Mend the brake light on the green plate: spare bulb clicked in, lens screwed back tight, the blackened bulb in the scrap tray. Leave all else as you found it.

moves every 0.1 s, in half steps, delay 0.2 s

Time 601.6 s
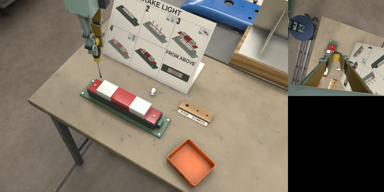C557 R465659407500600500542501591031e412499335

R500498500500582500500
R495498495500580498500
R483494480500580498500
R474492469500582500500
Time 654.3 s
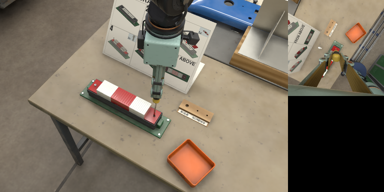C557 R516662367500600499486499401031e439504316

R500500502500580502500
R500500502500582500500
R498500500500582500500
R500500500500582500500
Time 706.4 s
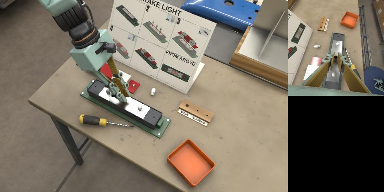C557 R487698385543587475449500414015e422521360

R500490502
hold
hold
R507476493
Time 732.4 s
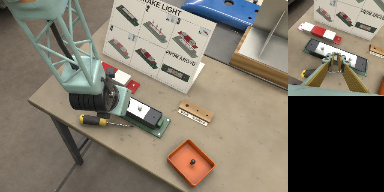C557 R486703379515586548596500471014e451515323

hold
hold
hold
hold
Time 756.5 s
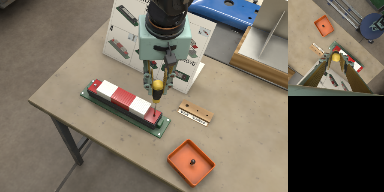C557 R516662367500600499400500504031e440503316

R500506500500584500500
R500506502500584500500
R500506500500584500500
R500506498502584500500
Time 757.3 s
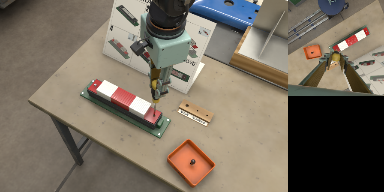C557 R516662367500600500472500596031e440504316

R500506500502584500500
R500506500502584500500
R502506500500584500500
R500506500500584500500
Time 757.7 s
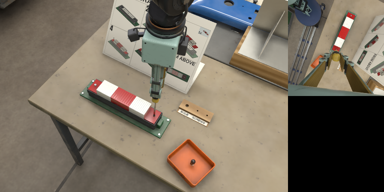C557 R516662367500600500533500594031e440504316

R500506500500584500500
R500506500500584500500
R500506500500584500500
R500506500500584500500
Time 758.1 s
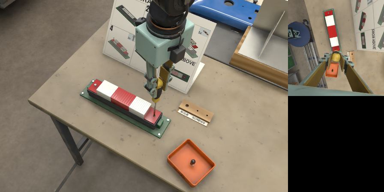C557 R516662367500600500582500558031e440504316

R500506498500584500500
R500506500500584500500
R500506500500568500500
R500506500500536500500
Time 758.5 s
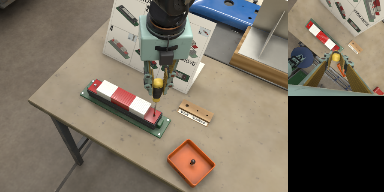C557 R516662367500600500600500500031e440504316

hold
hold
R500498500
R500490500500494500500
R500488500500466500500
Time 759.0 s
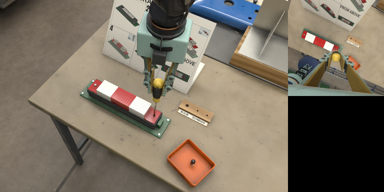C557 R516662367500600500597500477031e440504316

R500492500500434500500
R500498500500420500500
R500500500500418500500
R500500500500418500500
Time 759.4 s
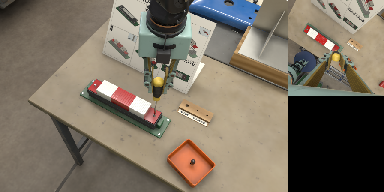C557 R516661367500600500600500501031e439503316

R500500500500418500500
R500500500500418500500
R500498500500416500500
R500500500500416500500
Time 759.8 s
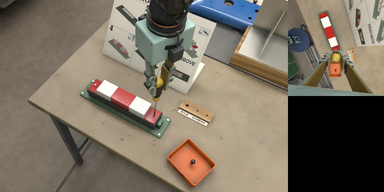C557 R516661367500600500581500559031e439503315

R500500500500418500500
R500500500500418500500
R500500498500416500500
R498498498500416500500
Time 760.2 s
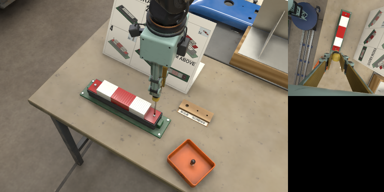C557 R516661367500600500532500595031e439503315

R500500500500418500500
R500500500498418500500
R500500500498416500500
R500498500500416500500
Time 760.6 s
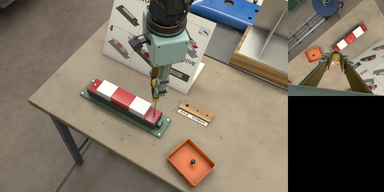C557 R516661367500600500470500595031e439503315

R500498500500416500500
R500500500500418500500
R500500500500418500500
R500500500500416500500
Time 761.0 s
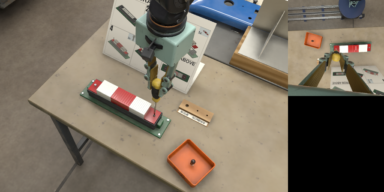C557 R516660367500600500420500560031e439503315

R500500500500416500500
R500500500500418500500
R500500500500418500500
R500500500500416500500
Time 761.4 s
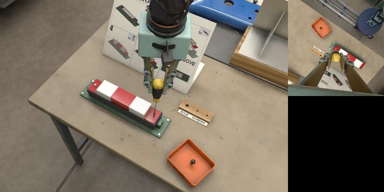C557 R516661367500600500400500502031e439503316

R500500500500416500500
R500498500500418500500
R500498500500418500500
R500500500500416500500
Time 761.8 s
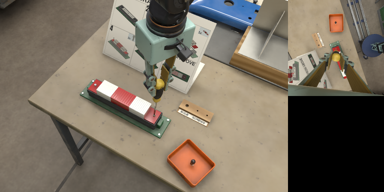C557 R516661367500600500418500443031e439503316

R502500500500416500500
R502500500500428500500
R500500500500458500500
hold
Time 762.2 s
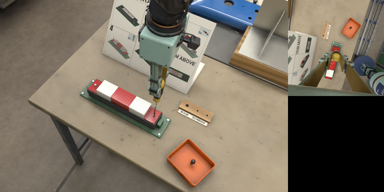C557 R516661367500600500466500406031e439503315

hold
R500500500500500500500
R500502500
R500508500
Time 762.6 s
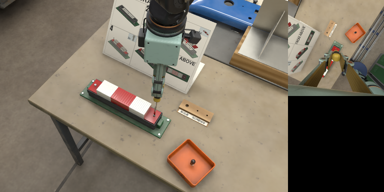C557 R516661367500600500484500401031e439503316

R500512500500504500500
R500510500500534500500
R500504500500566500500
R500504500500582500500
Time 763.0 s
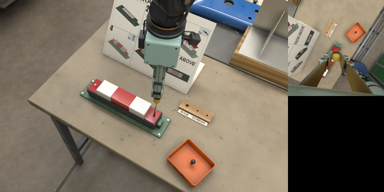C557 R516662367500600500481500402031e440504316

R500504500500584500500
R500504500500584500500
R498504500502584500500
R500504500500584500500
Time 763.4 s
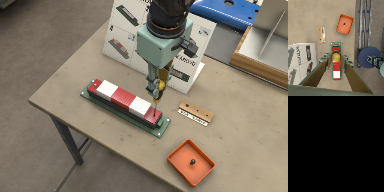C557 R516662367500600500429500429031e440504316

R500504500500584500500
R500504502500584500500
R500504500502584500500
R500504500502584500500
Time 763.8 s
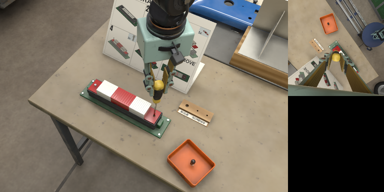C557 R516662367500600499401500484031e440504316

R500504500502584500500
R500504502500584500500
R500504502500584500500
R502504502502584500500
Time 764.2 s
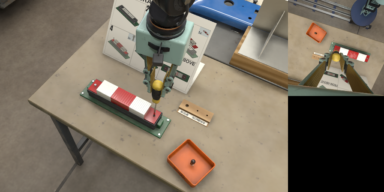C557 R516662367500600500410500544031e440504316

R500504500502584500500
R500504500502584500500
R500504500502586500500
R500504500502586500500
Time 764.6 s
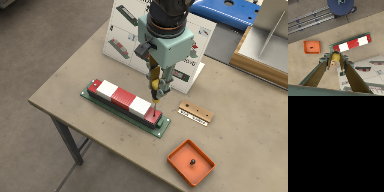C557 R516662367500600499452500588031e440504316

R502504500502584500500
R502504502500584500500
R500504500500584500500
R500504500500584498500
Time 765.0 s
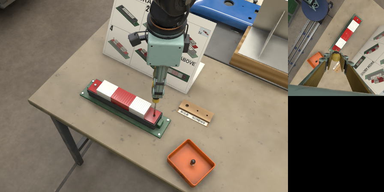C557 R516662367499600500513500599031e440504316

R500504500502584498500
R502504500500584500500
R502504500500584500500
R500504500500586500500
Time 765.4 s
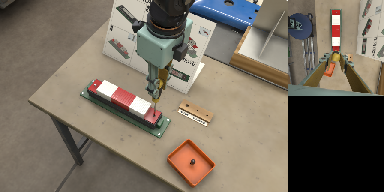C557 R516662367500600500568500573031e440504316

R498504498500584498500
R500504500500584498500
R502504500500584500500
R502502500500574500500
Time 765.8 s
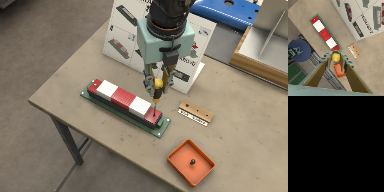C557 R516662367500600500598500520031e440504316

R500494500500544500500
R498488500500504498500
R500488500500460498500
R500496500500430500500
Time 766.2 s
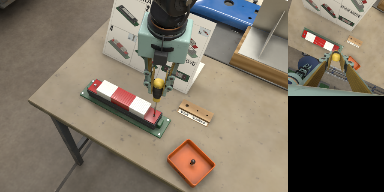C557 R516662367500600500598500478031e440504316

R500500500500420502500
R500500500500420502500
R500500500500418500500
R500500500500418500500
